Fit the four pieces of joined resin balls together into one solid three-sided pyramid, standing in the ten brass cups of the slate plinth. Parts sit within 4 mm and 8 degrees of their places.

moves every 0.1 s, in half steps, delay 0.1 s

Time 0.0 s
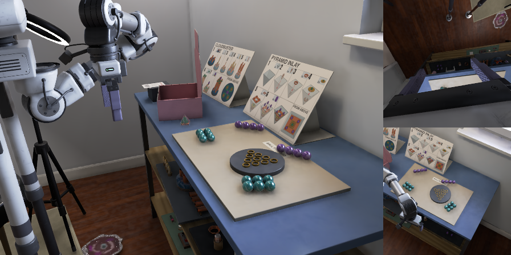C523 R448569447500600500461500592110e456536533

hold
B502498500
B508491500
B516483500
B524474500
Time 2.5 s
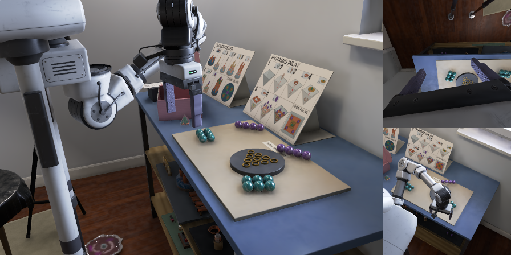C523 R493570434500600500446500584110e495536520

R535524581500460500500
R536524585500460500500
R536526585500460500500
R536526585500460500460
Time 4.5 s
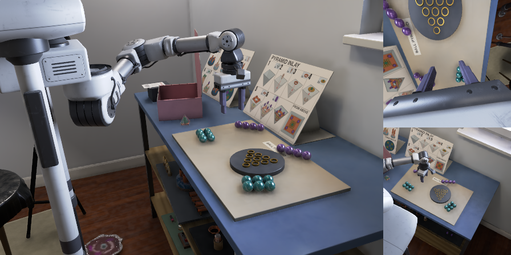C523 R530599523499600500411499455057e448553559

R535530583500460500500
R536532582500460500500
R536534582502462499500
R536534582502462499500
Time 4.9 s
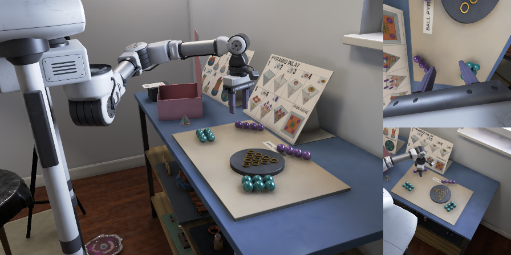C523 R537606541499600500428499431057e449556559

R535534581502462499500
R532534570502464499500
R527532559500470500500
R518526540500484500500
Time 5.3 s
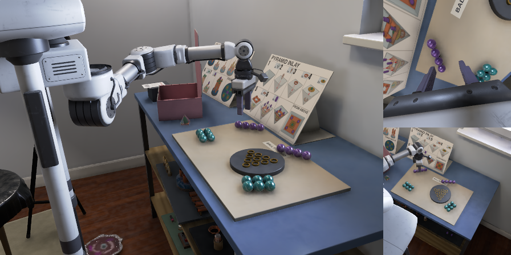C523 R543613557500600500449500414057e453560558

R510518523502494499500
R505510509
hold
hold
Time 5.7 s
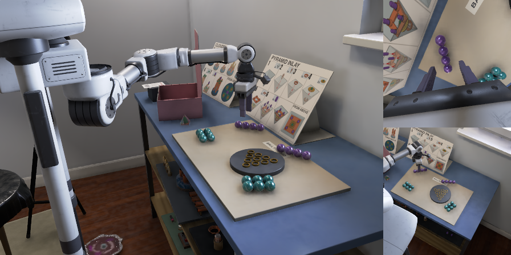C523 R545616561500600500453500412057e455562558

hold
R508510501
R517522498
R517542498
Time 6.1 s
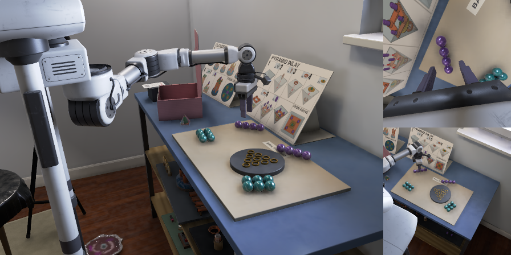C523 R547618561500600500453500412057e456562558

R510552499
R504550499
R502538499
R500526500
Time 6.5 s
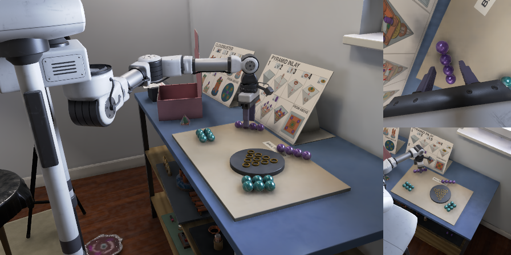C523 R549627561500600500453500412057e458567558

R500518500500500500460
R500512500500500500460
R500506500500500500460
hold
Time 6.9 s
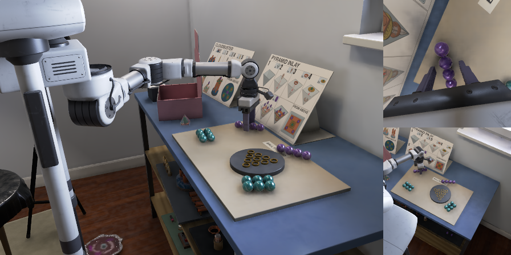C523 R549631561500600500453500412057e459569558

hold
R500500500500500500460
R500500500500500500469
hold
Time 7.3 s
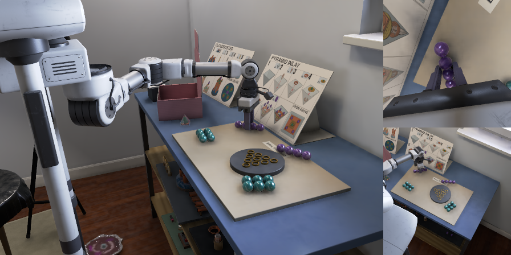C523 R548631561500600500453500412028e459569558

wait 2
R502490499
R500478494500498500500
R498462476500494500500
R496454456500488500500
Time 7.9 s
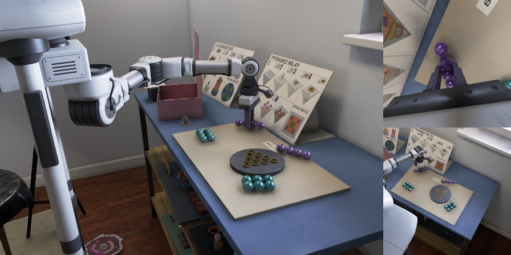C523 R549628560500600500454500411028e459568558

R497454432500480500500
R496460416498476501500
R494470405498474501500
R493478403498474501500
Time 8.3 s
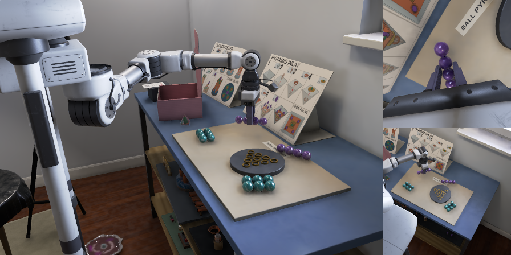C523 R548619545500600500467500405028e458563557

R495484402500474500500
R495486402500474500500
R495490402498474501500
R495494402498474501500e528494486
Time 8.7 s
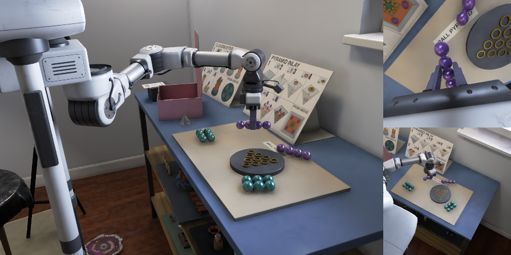C523 R547616524500600501486501401028e462559555

R493496400500474500500e535498483
R493498400500476500500e536490480
R493502400498476501500e539488477
R494506405498474501500e542490475
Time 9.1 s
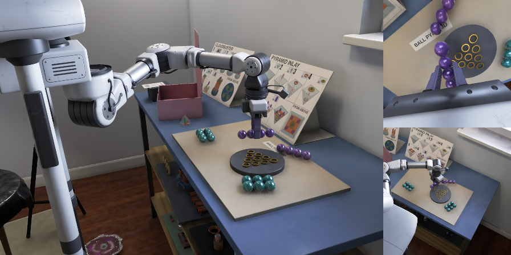C523 R546616503500600500504500400028e468557552

R494510413500476500500e542498475
R494512426500482500500
R498514449500490500500
R499514472
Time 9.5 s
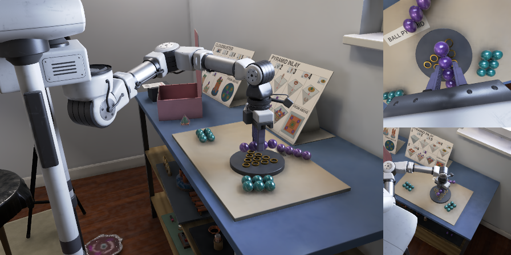C523 R545618486500600500519500402028e477556546

hold
R499502498
R500500500
hold
R500502500
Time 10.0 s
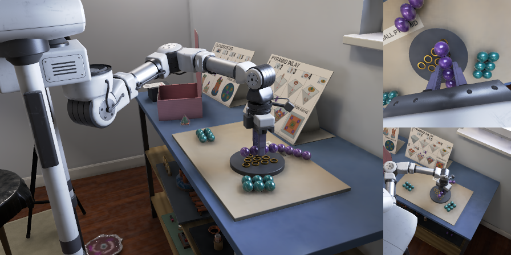C523 R545620484500600500520500402028e479557545

R503512500500498500500
R506524500
R504530499
R504528499500500500517
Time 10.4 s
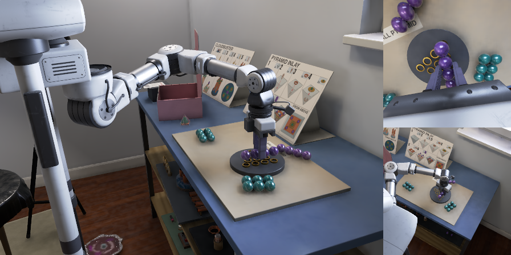C523 R546623484500600500521500402028e480558545

R502518499
R500508500
R500502500
hold
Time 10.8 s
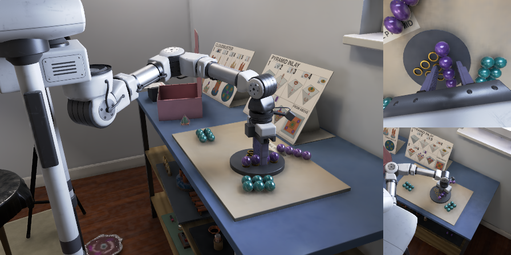C523 R546627484500600501521501402045e481560545

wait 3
R500496500
R500490500499498498500
R500478500500490497500
R500468497502482493540
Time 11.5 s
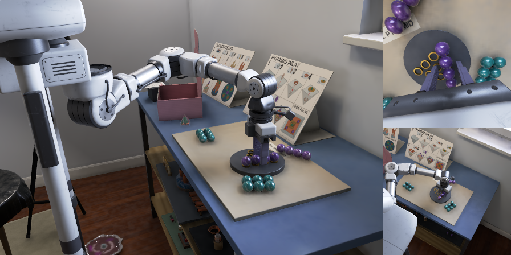C523 R546626484500600500521500402045e480560545

R499460493503474492540
R498456491504468489540
R497456487505466488540
R496458480506466489540
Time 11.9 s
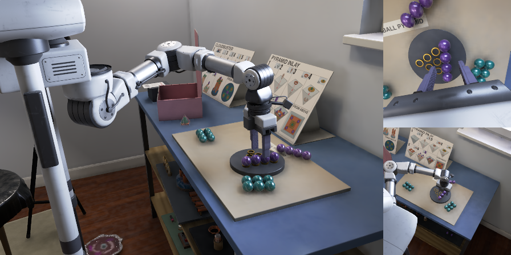C523 R546618483506600503538500408061e479554545

R496462471506466489535
R495468467506466489500
R493476464508466491500
R492484460508466491500e531488468
